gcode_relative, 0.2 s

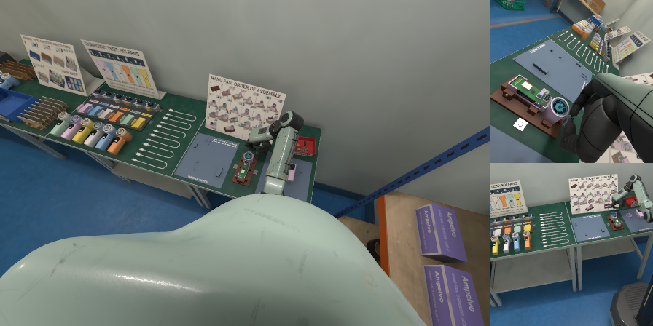R 593 126 897, 1 -1 -100, -1 100 -1, 5, tips 23 37 129, 24 70 131, 8 53 80, -14 50 71. Base. Head 19 60. Camera 93 22 1649, 47 16 -87, 32 -95 0

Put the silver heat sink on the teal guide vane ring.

G91 G1 X-12.2 Y25.8 Z-0.8 A0.0 B0.0 C0.0 S0.0
M100 (thumb) 0.0 1.9 -0.8
M100 (index) 0.0 -1.1 -1.0
M100 (middle) 0.0 0.2 -2.2
M100 (ring) 0.0 0.2 -2.2
